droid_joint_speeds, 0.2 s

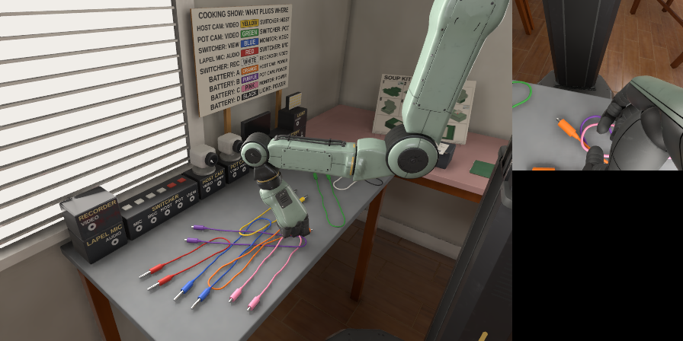R joints -17 -1 91 1 -113 -133, 359 44 50, 18 -39 -90, -88 35 -33, 10, tips 22 35 129, 24 76 130, 8 52 89, -13 49 79. Torso joints 825. Base. Camera 56 727 635, 46 -75 -48, -85 -52 1

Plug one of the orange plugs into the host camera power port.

[0.21, 0.05, -0.19, 0.09, -0.01, 0.11, 0.92, 0.000, 0.000, 0.000, 0.000, 0.005, 0.000, 0.000, 0.000, 0.000, 0.000, 0.000, 0.000, 0.000, 0.000, 0.000, 0.00]
